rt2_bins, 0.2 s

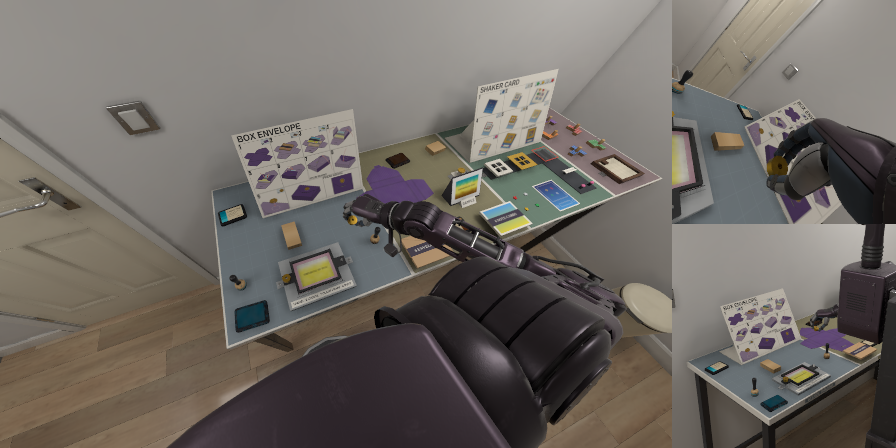R 391 -238 201, 38 12 -91, 80 45 40, 18, tips 13 22 105, 20 53 105, 6 52 105, -9 36 47, -18 35 43. Base. Head -28 57. Camera 111 -34 712, 47 -26 -84, -48 -88 0

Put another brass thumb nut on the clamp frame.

0 128 128 128 128 128 128 245 128 128 128 128 128 128 128 128 128 128 128 128 128 128 128 137 152 123 128 128
